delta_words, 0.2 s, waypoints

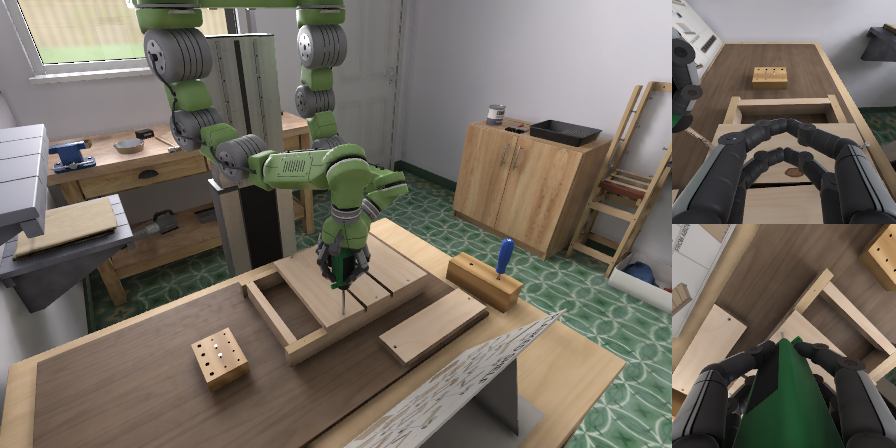R 12 494 605, -2 100 3, -97 -3 25, 18, tips 21 -16 144, 18 18 146, -18 16 145, -18 -17 145. L -36 530 724, -70 58 -42, -51 0 86, 0, tips 18 7 142, 18 -2 143, -18 -5 142, -18 5 142. Base. Camera 700, -1 52 86, 100 1 0

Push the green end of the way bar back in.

R up 13 away 1 tipaway 0 close 15t498535477i500447458m500449458r500551458 L left 1 away 1 tipaway 0t500502500i500500501m500499501r500500501 B501500500
